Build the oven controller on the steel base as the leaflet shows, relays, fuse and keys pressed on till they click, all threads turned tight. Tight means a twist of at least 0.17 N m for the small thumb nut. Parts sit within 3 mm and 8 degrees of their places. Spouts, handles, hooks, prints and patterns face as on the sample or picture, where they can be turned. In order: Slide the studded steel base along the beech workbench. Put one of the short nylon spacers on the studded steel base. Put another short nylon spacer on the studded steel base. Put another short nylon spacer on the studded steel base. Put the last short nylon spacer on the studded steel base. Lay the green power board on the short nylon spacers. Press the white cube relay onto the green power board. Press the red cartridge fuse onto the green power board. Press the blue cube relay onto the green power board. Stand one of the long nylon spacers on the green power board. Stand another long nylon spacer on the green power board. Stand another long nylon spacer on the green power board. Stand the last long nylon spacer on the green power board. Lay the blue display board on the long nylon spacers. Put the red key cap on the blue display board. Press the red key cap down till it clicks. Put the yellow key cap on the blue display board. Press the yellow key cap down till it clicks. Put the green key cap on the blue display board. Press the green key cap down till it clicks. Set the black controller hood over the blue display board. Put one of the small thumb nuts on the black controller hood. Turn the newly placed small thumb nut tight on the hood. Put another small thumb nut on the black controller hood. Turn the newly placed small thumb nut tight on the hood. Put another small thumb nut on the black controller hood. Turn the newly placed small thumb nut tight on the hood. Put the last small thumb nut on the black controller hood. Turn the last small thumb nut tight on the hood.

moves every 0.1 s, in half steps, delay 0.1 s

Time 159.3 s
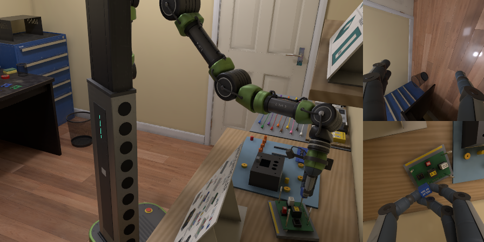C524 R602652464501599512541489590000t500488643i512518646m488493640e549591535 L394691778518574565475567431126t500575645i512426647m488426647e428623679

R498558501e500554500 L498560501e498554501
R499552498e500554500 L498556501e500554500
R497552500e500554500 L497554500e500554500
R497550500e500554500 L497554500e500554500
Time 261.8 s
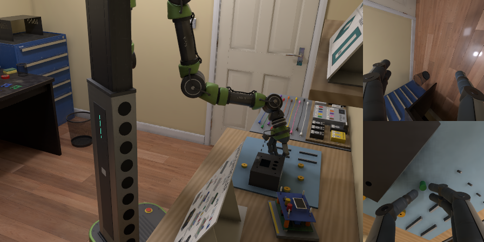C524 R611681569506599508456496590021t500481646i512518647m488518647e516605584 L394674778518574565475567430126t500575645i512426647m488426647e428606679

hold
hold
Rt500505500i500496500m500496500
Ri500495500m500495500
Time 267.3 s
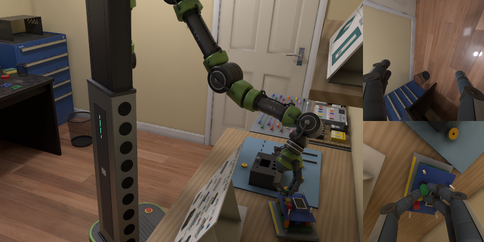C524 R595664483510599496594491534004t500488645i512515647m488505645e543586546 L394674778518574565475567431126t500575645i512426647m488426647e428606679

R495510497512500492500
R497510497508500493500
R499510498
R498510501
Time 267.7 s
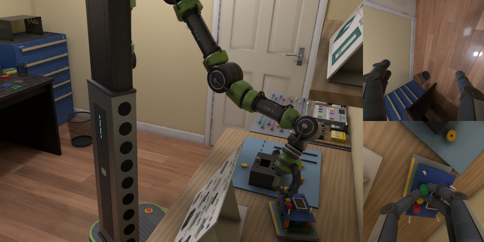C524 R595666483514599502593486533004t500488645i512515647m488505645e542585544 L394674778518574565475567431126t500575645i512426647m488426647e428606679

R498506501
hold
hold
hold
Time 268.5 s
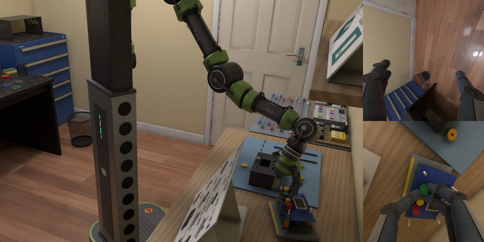C524 R595667483515599502593486533006t500487645i512515647m488505645e543585544 L394674778518574565475567431126t500575645i512426647m488426647e428606679

Rt500497499i500503500m500504500
Rt500496500i500504500m500505500
Ri500502500m500508501
Ri500499500m500508501
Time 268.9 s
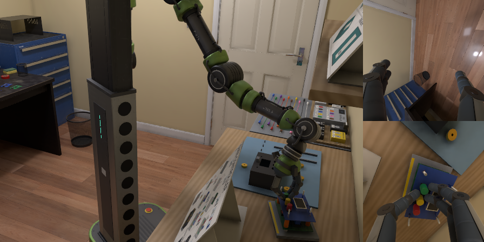C524 R595667483515599502593486533014t500484645i512519647m488510645e543585544 L394674778518574565475567431126t500575645i512426647m488426647e428606679

Rt500495500i500501499m500509501
R498488501500498500500t500487501i500510500m500515501
R500476503500494500500t500484501i500515500m500517501
R504470507501488502500
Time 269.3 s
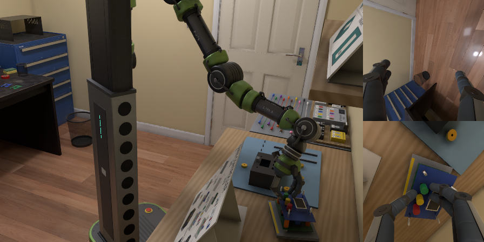C524 R595666483515599502593486534036t500473646i512526647m488525647e542585545 L394674778518574565475567431126t500575645i512426647m488426647e428606679

R508470512501482502500
R512478516500474503500
R513482518500468503500
R514486522501462504500
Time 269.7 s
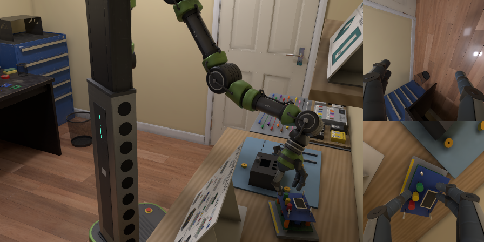C524 R597661485513599504588487547049t500466646i512533647m488532647e542587547 L394674778518574565475567431126t500575645i512426647m488426647e428606679

R516488521501462504500
R516488521500462503500
R516492521500464503500
R512498516501472502500
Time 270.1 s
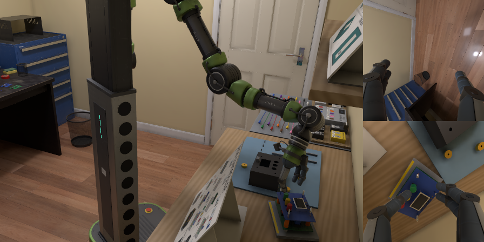C524 R600660489509599507575489565049t500466646i512533647m488532647e542588550 L394674778518574565475567431126t500575645i512426647m488426647e428606679

R506506510501482502500
R501516504
R500522503
R498526501
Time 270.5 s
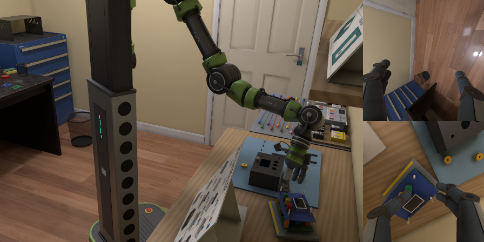C524 R601662490508599508570489571049t500466646i512533647m488532647e542588551 L394674778518574565475567431126t500575645i512426647m488426647e428606679

R498526501
R497530503t500499500
R500534503t500498500
R501534504
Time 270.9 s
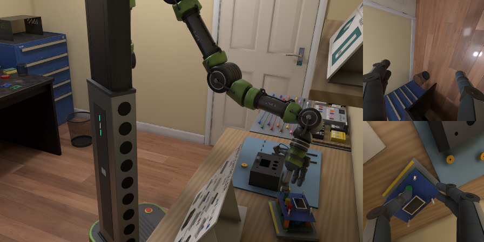C524 R601663490507600506570490571047t500468644i512533647m488532647e544587550 L394674779518574565475567430126t500575645i512426647m488426647e428606679

R501534504
R501532504t500496503
Rt500496503
Rt500495504
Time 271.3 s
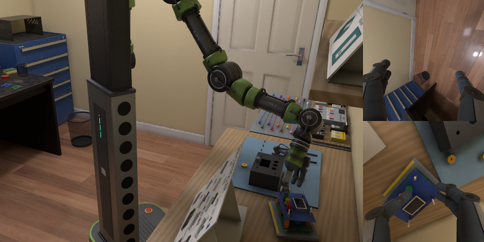C524 R601664490506600505570492571048t500468644i512533647m488532647e544587550 L394674779518574565475567430126t500575645i512426647m488426647e428606679

R500530503
R500522503t500494503
R500514503
R500506503
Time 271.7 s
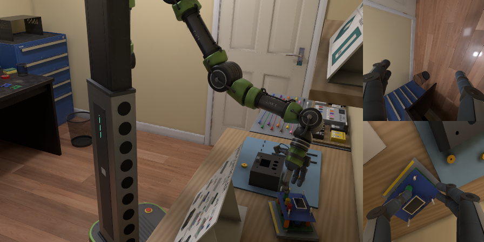C524 R601663490506600505570492571049t500467645i512533647m488532647e544587550 L394674779518574565475567430126t500575645i512426647m488426647e428606679

R498496501t500495502
R497486503505502496500
R491476505505506496500t500503501i500495500m500495500
R477466520502522496500t500514499i500487500m500487500
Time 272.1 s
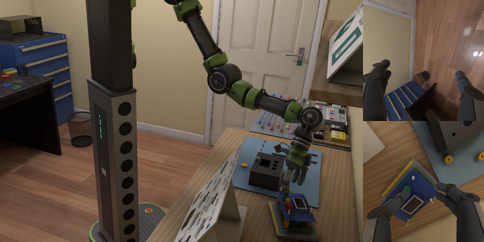C524 R601661491507599507570490570052t500463647i512533647m488532647e542589551 L395674778518574565475567431126t500575645i512426647m488426647e428606679

R464464537502540496500t500515499
R460472543500558497500t500506498i500497499m500497499
R468484539500568497500t500508497i500494498m500494498
R487494519502574496500t500504499i500498500m500498500
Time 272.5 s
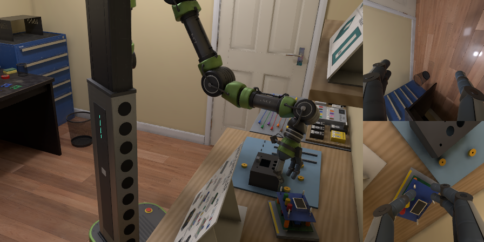C524 R596656497512599505588488547028t500477645i512523646m488522646e537593555 L394674778518574565475567430126t500575645i512426647m488426647e428606679

R504500502505576496500t500506499i500495500m500496500
R517502485508576493500t500505499i500497499m500497499
R524504479511578491500t500499501i500499500m500500501
R524506476511580488500t500498501
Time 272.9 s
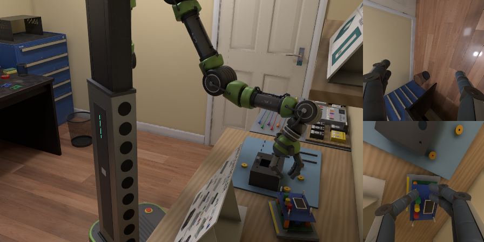C524 R598657496517599501599483503018t500482644i512518646m488518646e540589551 L394674778518574565475567431126t500575645i512426647m488426647e428606679

R524504476511584485500m500501501
R520502480512586484500
R515498484517588483500
R508496491521590484500
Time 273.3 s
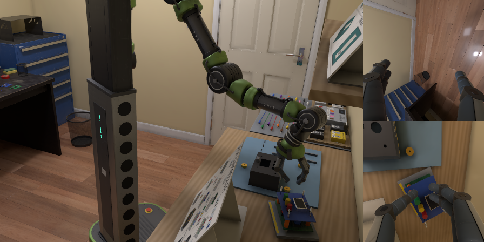C524 R602658492525597498585477453022t500480645i512519646m488519647e542585544 L394674778518574565475567431126t500575645i512426647m488426647e428606679

R503492495522588486500
R497488505525586492500
R493484514527580495500
R499480514527578498500
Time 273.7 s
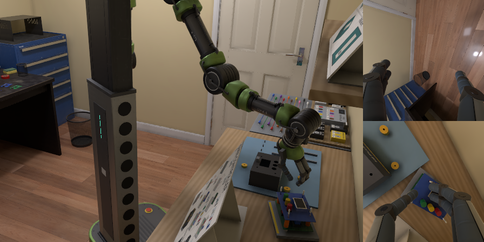C524 R603656492530595497548482414022t500480645i512519646m488519647e538587542 L394674778518574565475567431126t500575645i512426647m488426647e428606679

R508480509525574502500
R517480498524556506500
R519486494522534510500
R513492494515514508500
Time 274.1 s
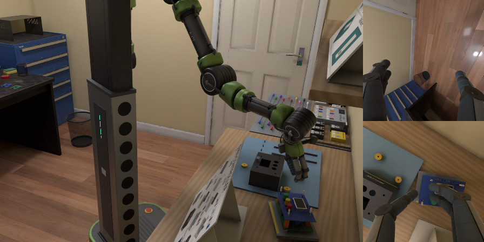C524 R605653493526596501515496401022t500480645i512519646m488519647e538585540 L394674778518574565475567431126t500575645i512426647m488426647e428606679

hold
hold
hold
hold
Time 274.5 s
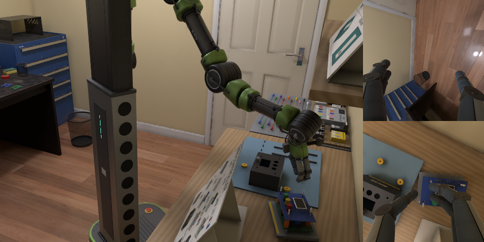C524 R606653493524597503513500401022t500480645i512519646m488519647e539583538 L394674778518574565475567431126t500575645i512426647m488426647e428606679

hold
hold
R498498501
B499500500
R500498503 B499499500
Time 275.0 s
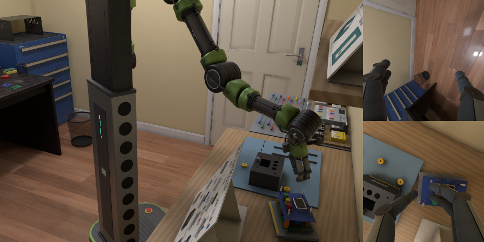C524 R606653493524597503513500401022t500480645i512519646m488519647e539583538 L394674778518574565475567431126t500575645i512426647m488426647e428606679

R500498506 B498499500
R501498507 B497498500
R502498509 B496498500
R502498509 B496498500
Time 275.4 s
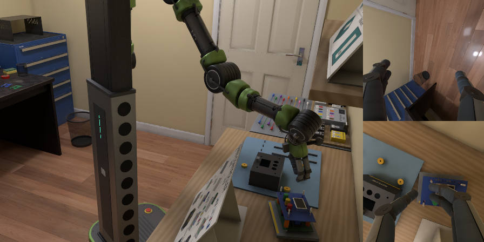C524 R606653493524597503513500401022t500480645i512519646m488519647e539583537 L394674777518574565475567430126t500575645i512426647m488426647e428606678

R501498510 B496498500
R501498513 B496497500
R503498516 B495496500
R505500514 B494496500
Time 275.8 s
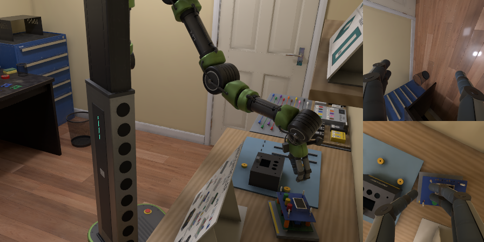C524 R606653493524597503513500401022t500480645i512519646m488519647e538584537 L393674775518574565475567431126t500575645i512426647m488426647e427606676

R506500516 B493496500
R505498517 B493496500
R504498520 B493496500
R506498522 B492495500
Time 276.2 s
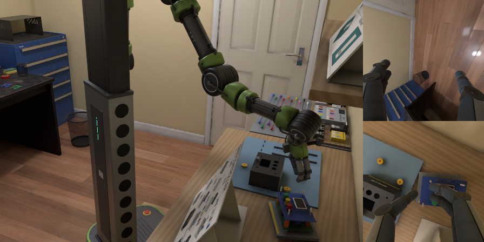C524 R606653492524597503513500401022t500480645i512519646m488519647e537586536 L392674772518574565475567431126t500575645i512426647m488426647e426606673

R507498523 B492495500
R507498523 B491495500
R507498523 B491495500
R507498526 B490494500
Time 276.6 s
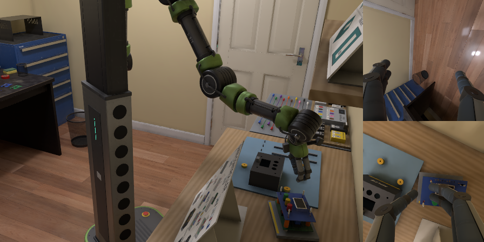C524 R606653493524597503513500401022t500480645i512519646m488519647e535587534 L390674768518574565475567431126t500575645i512426647m488426647e424606669

R507498526 B490493500
R508498527 B489493500
R509500529 B489493499
R511500530 B488493499
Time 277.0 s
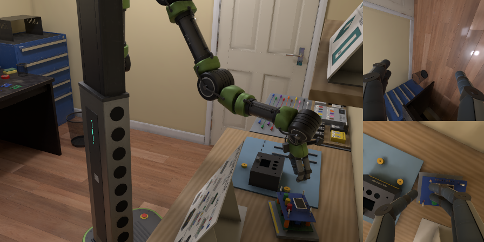C524 R606653492524597503513500401022t500480645i512519646m488519647e533589532 L389674763518574565475567431126t500575645i512426647m488426647e423606664

R511498530 B488493500
R511498530 B488493501
R509498532 B488493500
R512498535 B487492499
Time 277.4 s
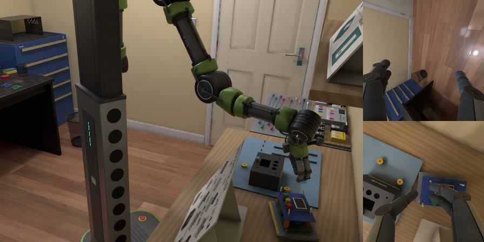C524 R606653492524597503513500401022t500480645i512519646m488519647e530590530 L386674758518574565475567431126t500575645i512426647m488426647e420606659

R512498535 B486492500
R512498535 B486492500
R512500535 B486492500
R510498536 B486491500
